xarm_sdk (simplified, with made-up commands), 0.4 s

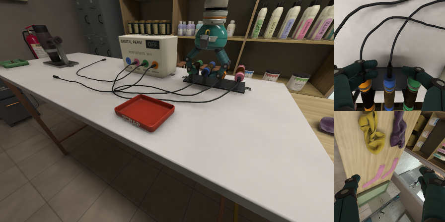R 452 -339 280, 70 -15 -70, 67 49 56, 126, tips 0 -75 146, 12 74 147, -12 74 147. L 562 249 51, 5 4 -100, -20 98 3, 46, tips 0 33 130, 12 -31 131, -12 -30 130. Base. Head 43 35. Camera 172 60 194, 60 56 -58, 68 -73 0
right.set_servo_cartesian([451.6, -338.8, 280.3, 141.1, 26.5, 106.7])
right.set_gripper_position(850)
right.move_thumb(0.0, -74.9, 145.6)
right.move_index(11.5, 73.6, 146.7)
right.move_middle(-11.5, 73.6, 146.7)
left.set_servo_cartesian([562.0, 248.8, 51.1, 178.5, 3.5, -168.3])
left.set_gripper_position(309)
left.move_thumb(0.0, 32.8, 129.7)
left.move_index(11.5, -30.6, 130.7)
left.move_middle(-11.5, -29.6, 129.8)
base.move(0.0, 0.0, 0.0)
head.move(43.0, 35.4)

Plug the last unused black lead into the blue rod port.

right.set_servo_cartesian([451.8, -338.9, 280.5, 141.2, 26.5, 106.7])
left.set_servo_cartesian([557.3, 246.8, 55.4, 178.3, 3.6, -168.4])
left.set_gripper_position(323)
left.move_thumb(0.0, 32.2, 129.7)
left.move_index(11.5, -30.3, 130.8)
left.move_middle(-11.5, -35.0, 131.0)
base.move(0.1, 0.0, 0.0)
